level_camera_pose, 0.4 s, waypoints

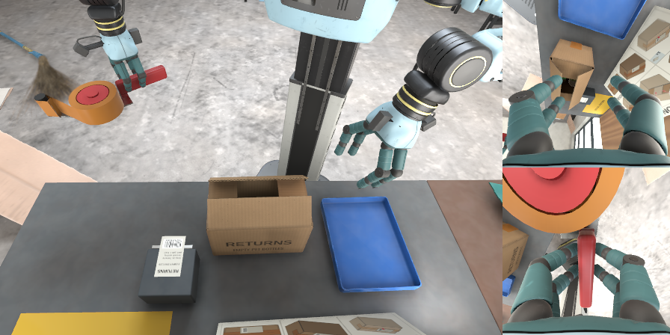R -304 435 618, 0 100 0, -58 0 81, 15, tips 19 -15 130, 19 16 131, -19 15 131, -19 -16 131. L 210 418 331, -32 94 -11, 30 0 -95, 67, tips 19 41 131, 19 -41 131, -19 -42 131, -19 42 131. Base. Camera 739, 1 79 61, 100 -1 0
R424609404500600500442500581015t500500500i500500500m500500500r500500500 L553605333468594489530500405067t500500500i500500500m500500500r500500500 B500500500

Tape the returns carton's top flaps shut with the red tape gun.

R424609404500600500443500582001t500526485i500458470m500459470r500541471 L553604333m500501500r500501500 B463602402
